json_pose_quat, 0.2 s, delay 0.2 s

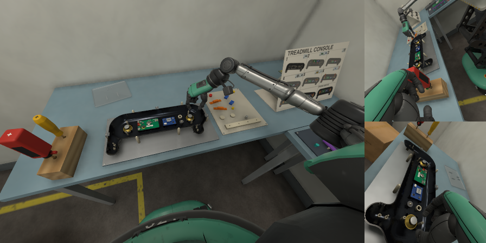R 507 -193 86, 1 0 -100, 27 96 0, 16, tips 15 25 124, 16 68 126, 7 44 74, -10 41 66, -22 40 59. L 342 460 222, -1 0 -100, -26 97 0, 16, tips 17 -25 107, 17 -68 108, 6 -43 74, -10 -41 66, -21 -39 59. Base. Head -15 47. Camera 117 -20 515, 59 -18 -79, -25 -97 2
{"right": {"position": [0.507, -0.193, 0.086], "rotation": [0.007, 0.138, 0.990, -0.001], "gripper": 0.016, "thumb": [0.015, 0.025, 0.124], "index": [0.016, 0.068, 0.126], "middle": [0.007, 0.044, 0.074], "ring": [-0.010, 0.041, 0.066], "little": [-0.022, 0.040, 0.059]}, "left": {"position": [0.342, 0.460, 0.222], "rotation": [0.004, 0.129, -0.992, 0.001], "gripper": 0.016, "thumb": [0.017, -0.025, 0.107], "index": [0.017, -0.068, 0.108], "middle": [0.006, -0.043, 0.074], "ring": [-0.010, -0.041, 0.066], "little": [-0.021, -0.039, 0.059]}, "base": [0.000, 0.000, 0.000], "head": [-0.258, 0.815]}

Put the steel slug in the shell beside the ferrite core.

{"right": {"position": [0.487, -0.282, 0.099], "rotation": [0.006, 0.137, 0.990, 0.000], "middle": [0.007, 0.043, 0.073], "little": [-0.021, 0.039, 0.060]}, "left": {"position": [0.342, 0.460, 0.223], "gripper": 0.015}}
